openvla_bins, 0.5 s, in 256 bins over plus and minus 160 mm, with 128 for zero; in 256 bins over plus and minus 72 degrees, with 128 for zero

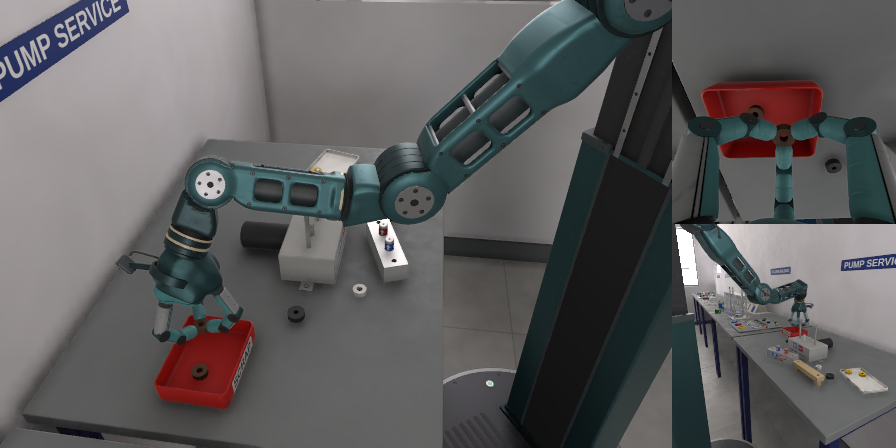R -202 159 822, 4 78 62, 66 -49 57, 18, tips 0 -18 135, 15 9 136, -15 9 136. Base. Camera 687, -3 -78 -62

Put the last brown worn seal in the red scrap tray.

123 136 125 128 126 126 5 128 128 128 128 129 129 128 129 129 128 128 128
